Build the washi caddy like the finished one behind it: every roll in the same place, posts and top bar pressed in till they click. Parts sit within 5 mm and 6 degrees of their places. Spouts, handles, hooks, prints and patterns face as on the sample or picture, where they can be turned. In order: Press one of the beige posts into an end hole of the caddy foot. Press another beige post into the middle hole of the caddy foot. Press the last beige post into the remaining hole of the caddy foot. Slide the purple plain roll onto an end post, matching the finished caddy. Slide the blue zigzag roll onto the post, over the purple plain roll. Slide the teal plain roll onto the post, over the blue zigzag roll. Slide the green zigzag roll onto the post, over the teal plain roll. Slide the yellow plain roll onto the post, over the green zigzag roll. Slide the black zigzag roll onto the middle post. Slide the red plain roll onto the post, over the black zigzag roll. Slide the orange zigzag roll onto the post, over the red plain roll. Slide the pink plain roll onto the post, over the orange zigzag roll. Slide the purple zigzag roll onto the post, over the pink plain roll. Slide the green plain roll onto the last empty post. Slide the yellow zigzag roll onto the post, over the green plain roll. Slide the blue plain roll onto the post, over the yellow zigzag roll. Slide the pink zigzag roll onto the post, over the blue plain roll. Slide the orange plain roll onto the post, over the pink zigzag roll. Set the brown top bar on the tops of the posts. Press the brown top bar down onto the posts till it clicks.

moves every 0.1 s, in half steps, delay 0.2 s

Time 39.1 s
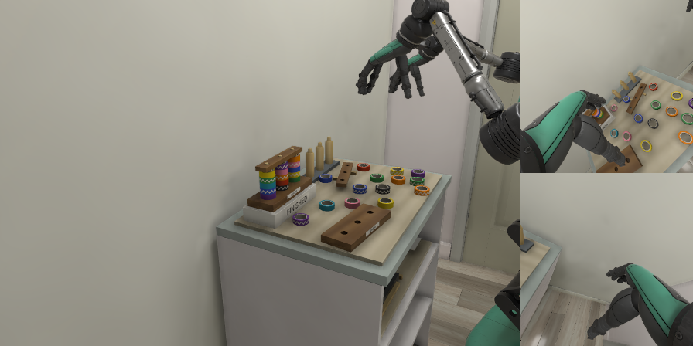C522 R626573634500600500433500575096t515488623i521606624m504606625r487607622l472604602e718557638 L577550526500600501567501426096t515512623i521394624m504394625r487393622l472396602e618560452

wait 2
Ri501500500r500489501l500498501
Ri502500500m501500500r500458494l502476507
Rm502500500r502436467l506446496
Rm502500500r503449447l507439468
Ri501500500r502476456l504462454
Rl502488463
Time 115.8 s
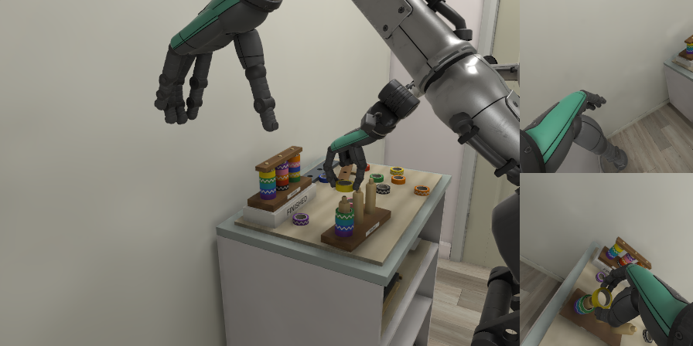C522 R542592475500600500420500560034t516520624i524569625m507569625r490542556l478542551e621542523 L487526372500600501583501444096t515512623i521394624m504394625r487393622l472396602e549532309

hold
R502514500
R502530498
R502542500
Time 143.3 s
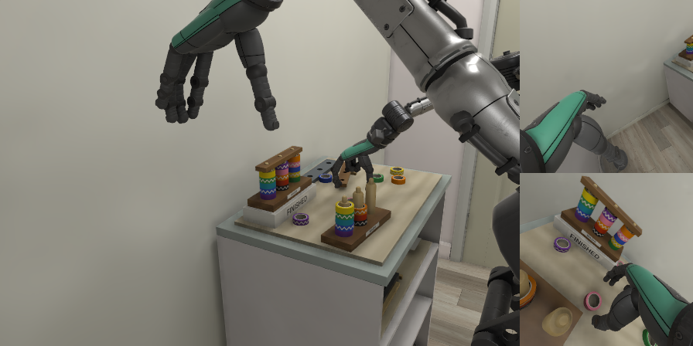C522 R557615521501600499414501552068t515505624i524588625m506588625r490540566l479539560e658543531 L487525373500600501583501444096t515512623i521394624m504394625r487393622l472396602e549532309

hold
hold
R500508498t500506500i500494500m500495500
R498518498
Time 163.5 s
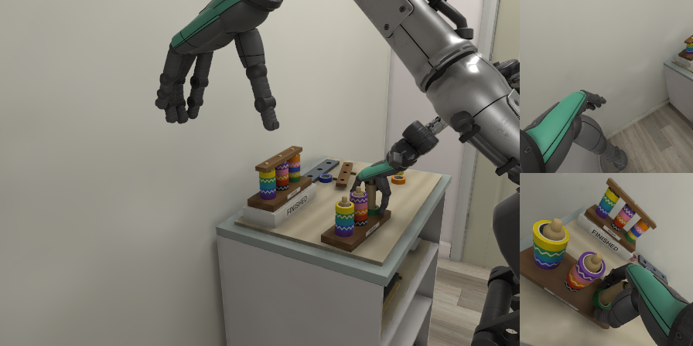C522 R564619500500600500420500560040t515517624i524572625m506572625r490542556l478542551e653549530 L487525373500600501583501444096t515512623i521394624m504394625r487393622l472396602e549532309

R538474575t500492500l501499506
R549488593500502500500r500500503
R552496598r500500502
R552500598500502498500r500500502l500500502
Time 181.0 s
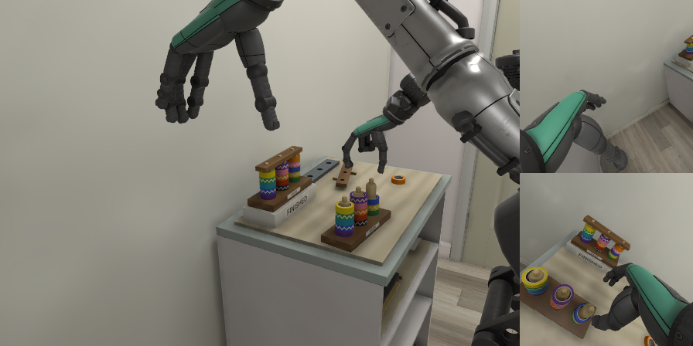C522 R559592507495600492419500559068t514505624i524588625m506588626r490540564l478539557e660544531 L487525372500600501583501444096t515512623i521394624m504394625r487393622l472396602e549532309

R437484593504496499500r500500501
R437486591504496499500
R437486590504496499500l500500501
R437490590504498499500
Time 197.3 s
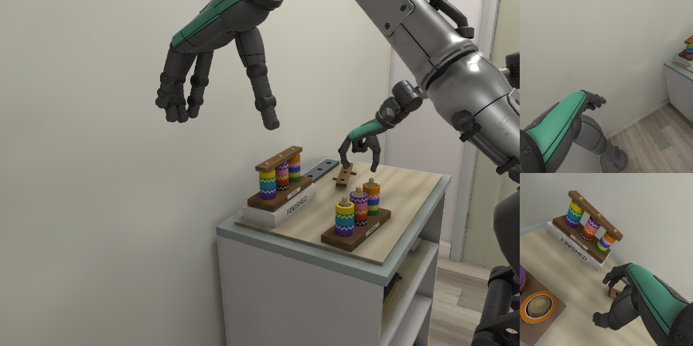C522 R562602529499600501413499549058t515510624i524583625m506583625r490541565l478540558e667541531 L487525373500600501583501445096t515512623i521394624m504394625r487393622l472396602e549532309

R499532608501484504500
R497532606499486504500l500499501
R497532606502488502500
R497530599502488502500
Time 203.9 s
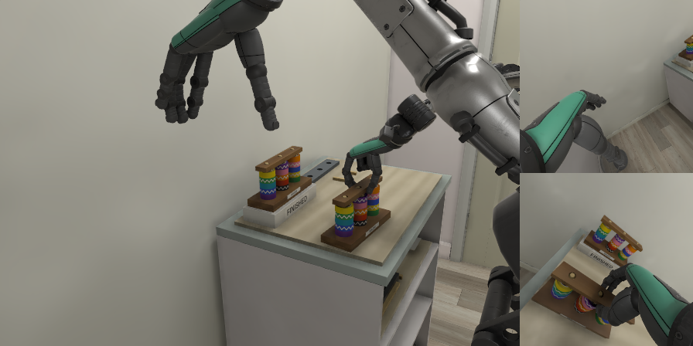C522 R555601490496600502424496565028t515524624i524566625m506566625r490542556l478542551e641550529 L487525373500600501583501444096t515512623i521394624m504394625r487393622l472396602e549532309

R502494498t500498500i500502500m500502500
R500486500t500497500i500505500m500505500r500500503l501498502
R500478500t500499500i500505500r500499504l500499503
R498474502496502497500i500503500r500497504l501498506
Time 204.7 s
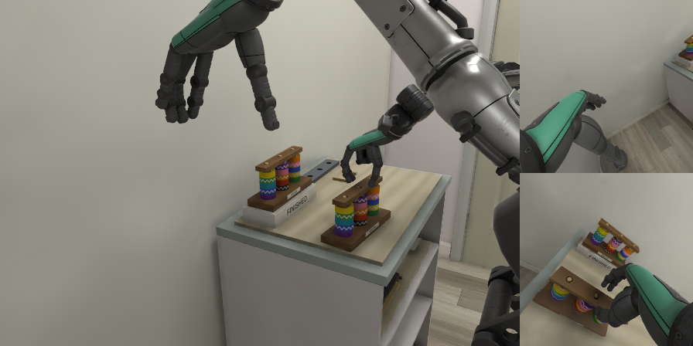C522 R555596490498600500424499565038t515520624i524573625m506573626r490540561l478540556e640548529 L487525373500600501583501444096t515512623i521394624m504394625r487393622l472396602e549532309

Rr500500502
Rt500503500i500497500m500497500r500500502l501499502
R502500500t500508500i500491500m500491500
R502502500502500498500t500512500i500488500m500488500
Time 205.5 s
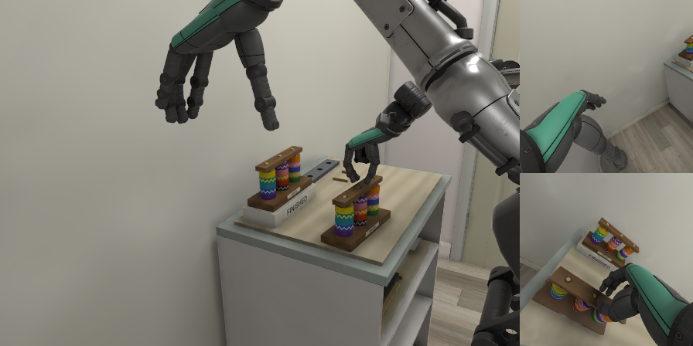C522 R555595490500600501424500565013t515532624i524561626m506560626r490540566l479539560e639547529 L487525373500600501583501444096t515512623i521394624m504394625r487393622l472396602e549532309

R504502503t500502499i499497499m500497499r500500499
R504502503t501509497i499495498m500495497r500500498l500501498
R504502503t500501500i500499500m500499500r500500499l500501500
Rt500506498i499497499m500497499r500500499l500500499
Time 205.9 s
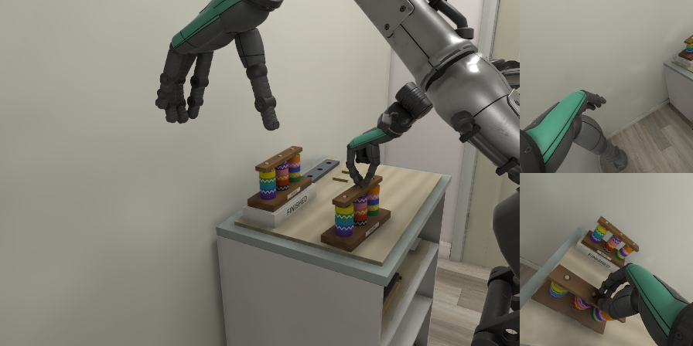C522 R556596491500600500424500565005t515536624i524556625m506557625r490540566l479539560e641547529 L487525373500600501583501444096t515512623i521394624m504394625r487393622l472396602e549532309

R502504500t501511496i499494498m500495498r500500497l500500498
R500508500t499497501i500502500m500502500r500500501l500500501
R500512500i501504501
R500514500m500504502r500500502l500500502
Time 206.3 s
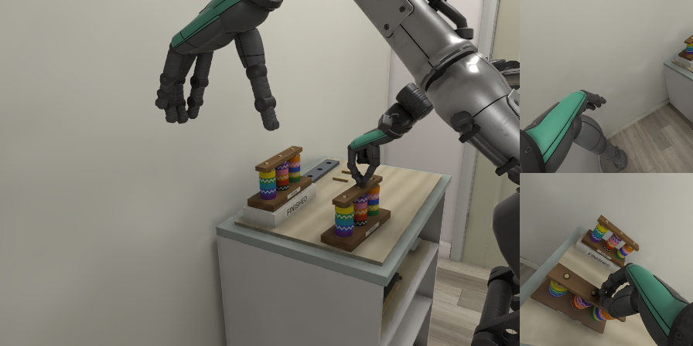C522 R556597491500600500424500565000t516544622i523553624m506552623r490540564l479539558e641547529 L487525373500600501583501444096t515512623i521394624m504394625r487393622l472396602e549532309

R502520500t500494502r500500501
R502524500t500495502
R502530498t501502499i500500501m500498499r500500499l501500499
R502534500t501508497i499497499m500496498r500500497l501500497
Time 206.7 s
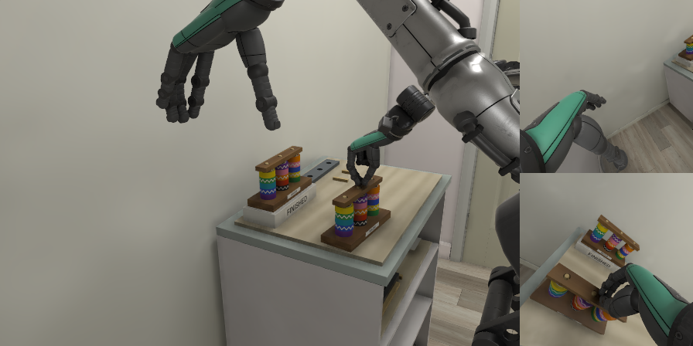C522 R556598491499600501424499565000t515542623i523554624m506555624r490540566l478539560e642548529 L488525372499600501583501444096t515512623i521394624m504394625r487393622l472396602e549532309

Rt502511496i499496498m500494497
Rm500496498r500500497
Rr500500497l500500498
Rt502511496i499495499m500496499l500500498
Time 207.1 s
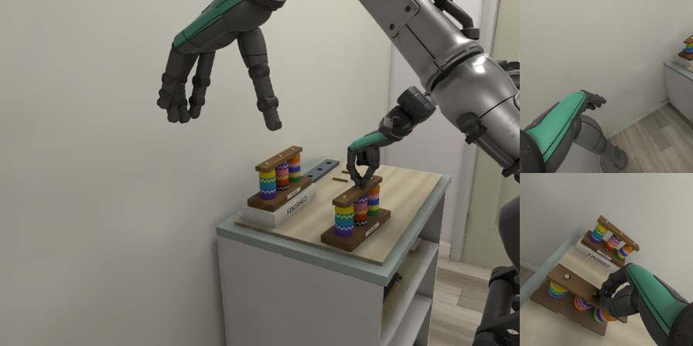C522 R556598491498600501424498565000t515544622i523554623m506552623r490540563l479539557e642548529 L488525372499600501583501444096t515512623i521394624m504394625r487393622l472396602e549532309

R502530500m500497499r500500498
R502516500t501500500i500503501m500505501r500501500l501500500
R502502500t500480503i502519503m501521503r500500502l500500502
R502498500t500466503i502527502m501526502l500500503
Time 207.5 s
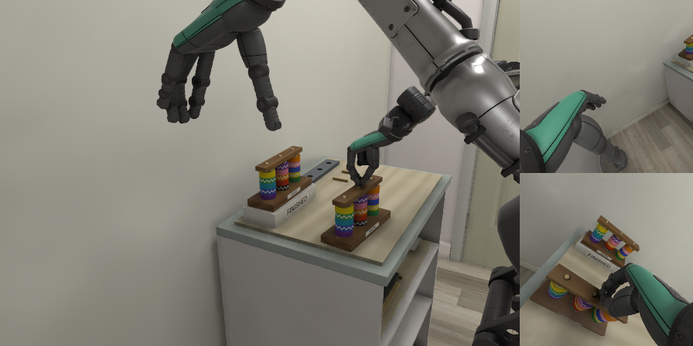C522 R556598491498600501424498565000t515545621i522553623m506552623r490540561l479539555e642548529 L488525372500600501583501444096t515512623i521394624m504394625r487393622l472396602e549532309

R502494502t500464502i502527502m500527501r500500502l500500503
R504484503t500472499i500519499m499518499r500500502
R508466510t500491500i499508500m499508500r500500502l500500502
R527454530t499500500i499503500m500502500r500500502e540470512
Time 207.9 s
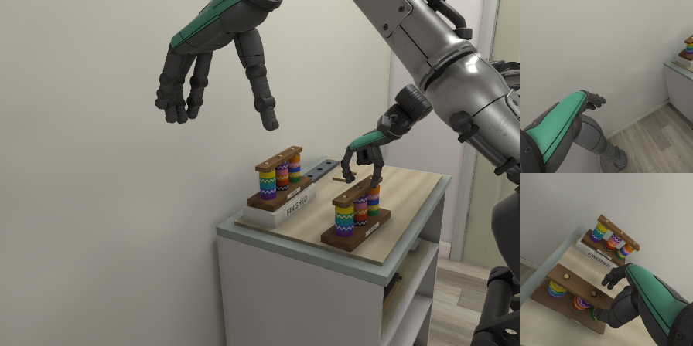C522 R556597492500600500424500565053t515512625i525580626m507580625r490540563l479539558e641548529 L487525373500600501583501444096t515512623i521394624m504394625r487393622l472396602e549532309

R543448551502500502500i500499500r500500502e573462514
R551444561t500503500i500499500m500499500
R553446560500500502500
R542458547
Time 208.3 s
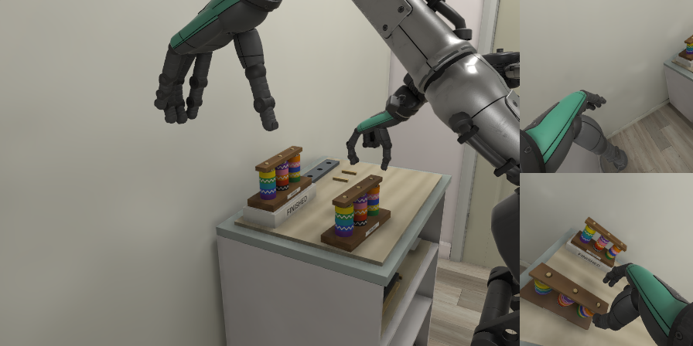C522 R563587499499600501424498565061t514508624i524584625m507585625r490540566l479539560e650542531 L487525373500600501583501444096t515512623i521394624m504394625r487393622l472396602e549532309

R526470532
R513484517
hold
hold
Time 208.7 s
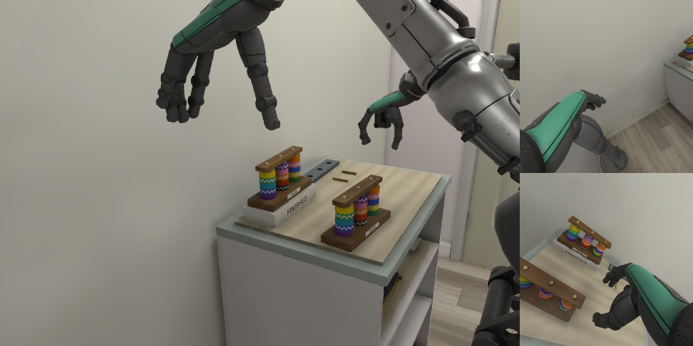C522 R571579508498600501424498565060t515509624i524584626m506585625r490540566l479539560e665537531 L487525373500600501583501444096t515512623i521394624m504394625r487393622l472396602e549532309

hold
R498502498t500503500i500498500m500497500
R495504495500500498500t500508500i500492500m500492500
R490508488t500512500i500488500m500488500
R485510483498500498500t500511500i500488500m500488500
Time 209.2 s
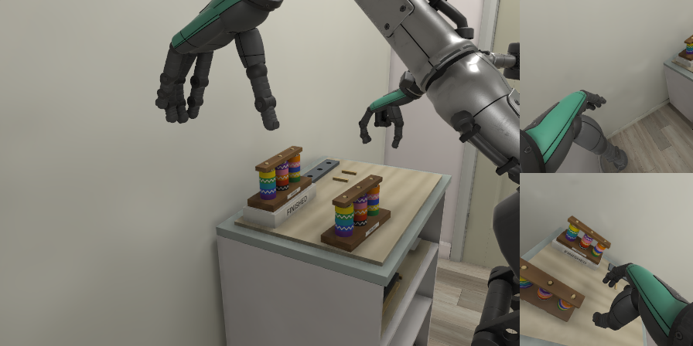C522 R570579508498600501424498565057t515511624i524583626m506583625r490540566l479539560e666537531 L487525373500600501583501444096t515512623i521394624m504394625r487393622l472396602e549532309

R482514480t500510500i500487500m500488500
R478518475500500500500t500509500i500487500m500488500
R477520471t500510500i500487500m500488500
R476522469t500510500i500493500m500495500
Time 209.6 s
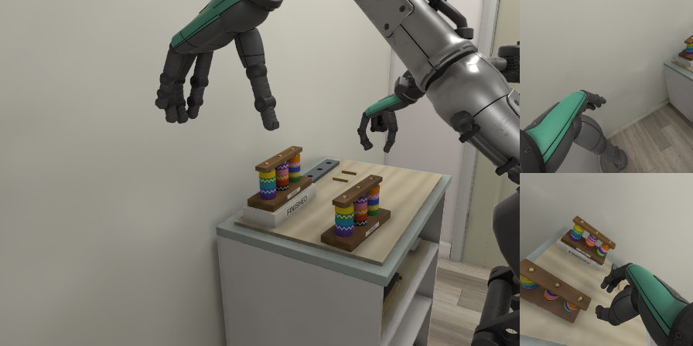C522 R567581504500600500424500565029t515524624i524568626m506568625r490540566l479539560e661538532 L487525373500600501583501444096t515512623i521394624m504394625r487393622l472396602e549532309

R475524471i500495500m500495500
R475526471m500497500e458508496
R477526473t500501499i500498499m500499499
R480526476t501508497i499496498m500496498r500500499l500500499
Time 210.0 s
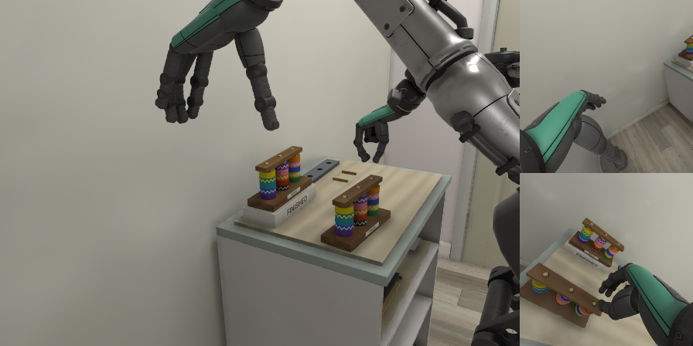C522 R562586498500600500424500565009t515534625i524558626m506559626r490540566l479539560e652542531 L487525373500600501583501444096t515512623i521394624m504394625r487393622l472396602e549532309

R484526478t500502500i500500499m500499500r499500500l500499500
R487524483i500501501
R490522488m500501501l500500501
R494520491
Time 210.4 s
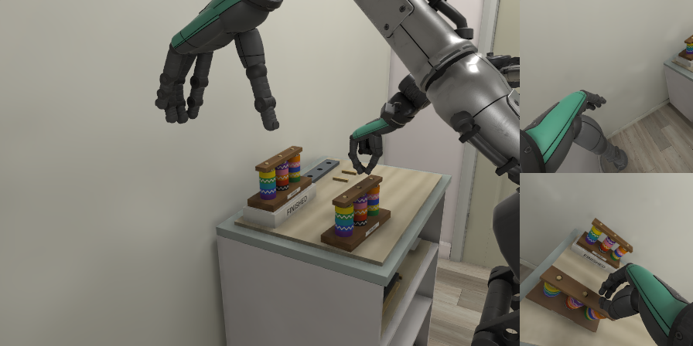C522 R557592493500600500424500565002t516538623i523555624m506556625r490540566l478539559e644544530 L487525373500600501583501444096t515512623i521394624m504394625r487393622l472396602e549532309

R497516495
R498512500
R500508500
R502508500
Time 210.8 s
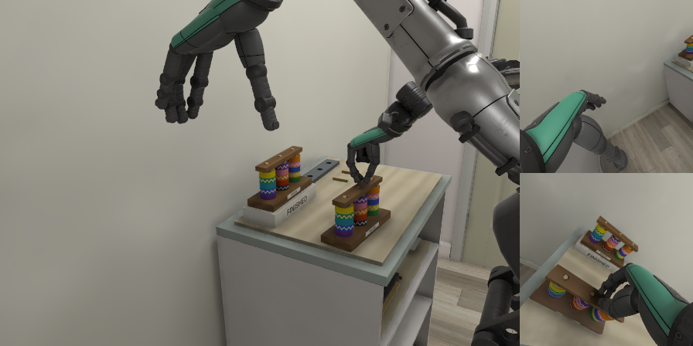C522 R556596491500600500424499565005t515537624i524556626m506557625r490540566l478539560e642547529 L487525373500600501583501444096t515512623i521394624m504394625r487393622l472396602e549532309

R502510500
R500510500
R500514500
R500516500i500501499
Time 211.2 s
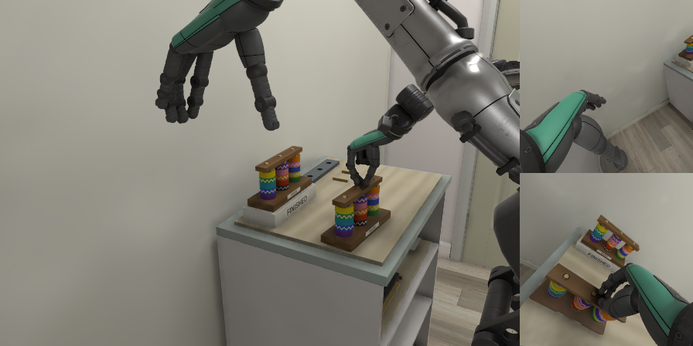C522 R556597491499600500424499565005t515537624i524556626m506557625r490540566l478539560e642547529 L487525372500600501583501444096t515512623i521394624m504394625r487393622l472396602e549532309

R502520500
R502522502
hold
hold
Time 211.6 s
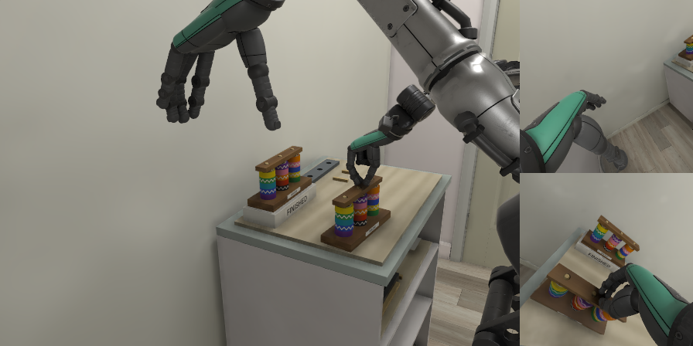C522 R556597491499600500424499565004t514538624i524557625m506557625r490540566l478539560e642547529 L488525372500600501583501444096t515512623i521394624m504394625r487393622l472396602e549532309

hold
R500518502t501504499i500499500m500498499l501500499
R500516502t502510497i499496499m500495498r500500497l501500497
R500512502t503516494i499493497m499492496
R500508502t503515495i499494498l501500497
R497502504t500494502i501503502m500504502r500500502l500500502
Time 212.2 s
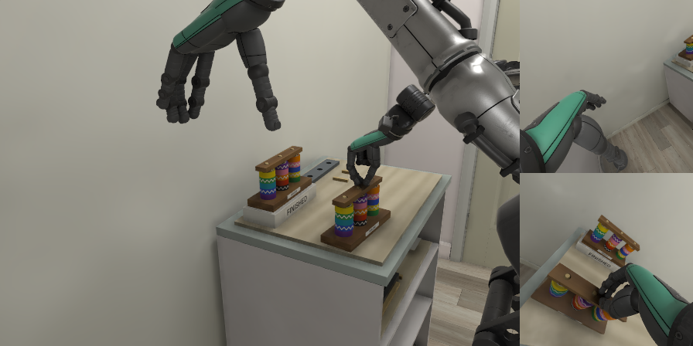C522 R556597491499600500424499565002t514539623i523556625m506555624r490540565l479539559e642548529 L488525372500600501583501444096t515512623i521394624m504394625r487393622l472396602e549532309

R500498502t500491503l500500502
R500494500i501504502m501504502
R500490498t500494502i501504501l500500501
R500484500i500502500
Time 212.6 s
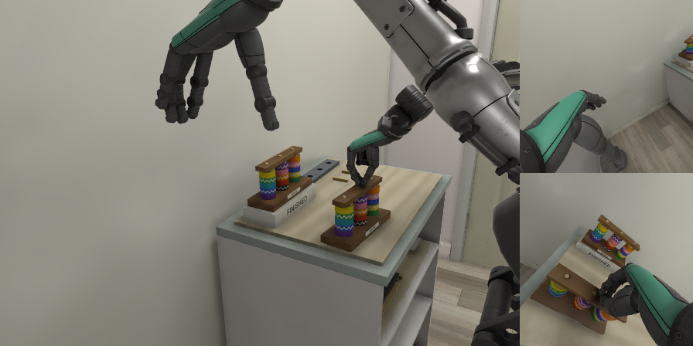C522 R556597491500600500424500565000t515541623i523554625m506555625r490540565l479539559e641548529 L487525373500600501583501444096t515512623i521394624m504394625r487393622l472396602e549532309

R500482500t500501500i499500500
R500486500i500499500
R500494500
hold
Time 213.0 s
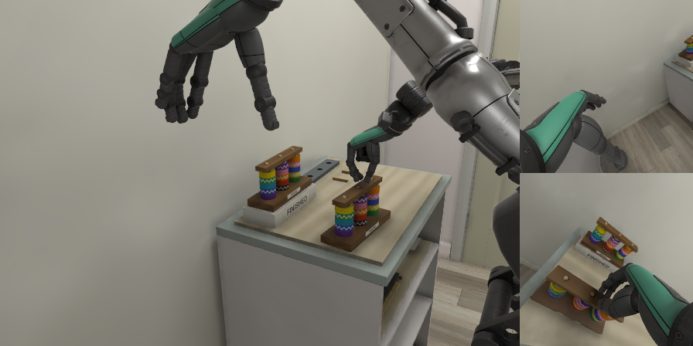C522 R556595491500600500424499565007t515535625i524558626m507556625r490540566l478539560e641547529 L487525373500600501583501444096t515512623i521394624m504394625r487393622l472396602e549532309

hold
R503482505t500495500i500505500m500505500
R504464513t500490500i500511500m500511500e509478506
R508446532t500485500i500516500m500516500e524468511
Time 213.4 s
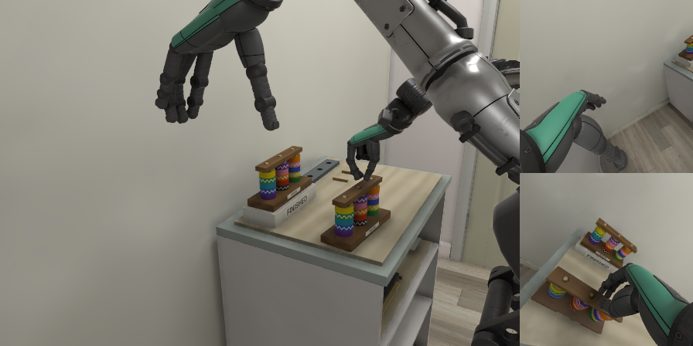C522 R556594491500600500424500565005t515537625i524557626m507557625r490540566l478539560e641546529 L487525373500600501583501444096t515512623i521394624m504394625r487393622l472396602e549532309

R513438547t500482500i500518500m500518500e538468512
R513446545t500482500i500518500m500518500
R507460534t500487500
R503480517
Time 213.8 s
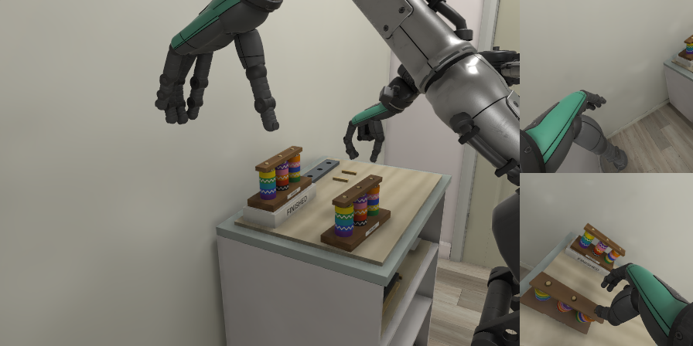C522 R558582499499600500424499565040t515520625i524575626m507575625r490540566l478539560e646541531 L487526373500600501583501444096t515512623i521394624m504394625r487393622l472396602e549532309

R501494506
R500500500
hold
hold
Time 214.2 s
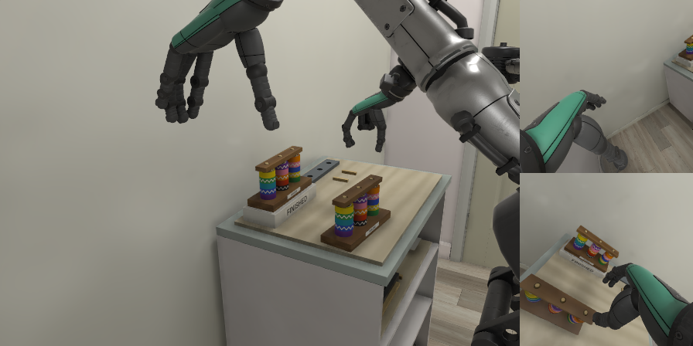C522 R559578502500600500424499565059t515510625i524584626m507584625r490540566l478539560e650539532 L487525373500600501583501444096t515512623i521394624m504394625r487393622l472396602e549532309

hold
hold
hold
hold
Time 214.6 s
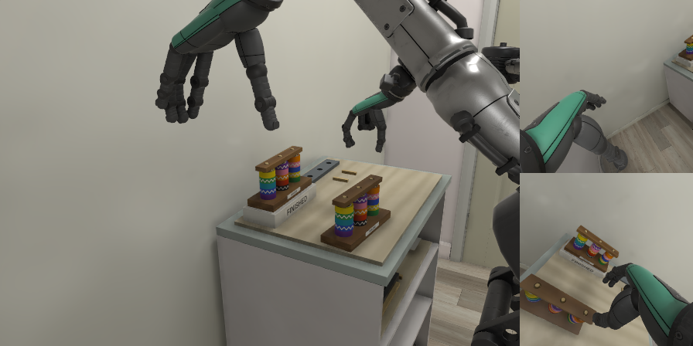C522 R559578502500600500424499565060t515509625i524584626m507584625r490540566l478539560e650539532 L487525373500600501583501444096t515512623i521394624m504394625r487393622l472396602e549532309

hold
hold
hold
hold
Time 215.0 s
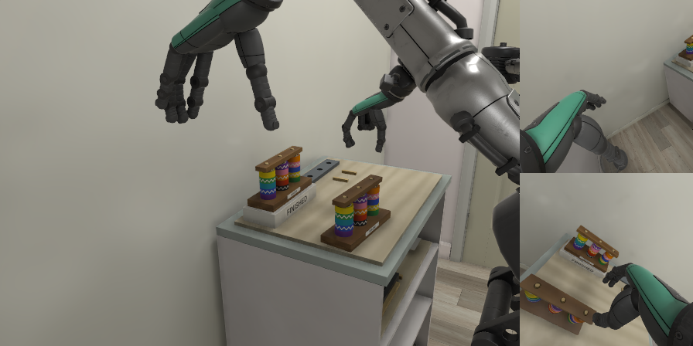C522 R559578502500600500424499565060t515509625i524584626m507584625r490540566l478539560e650539532 L487525373500600501583501444096t515512623i521394624m504394625r487393622l472396602e549532309

done
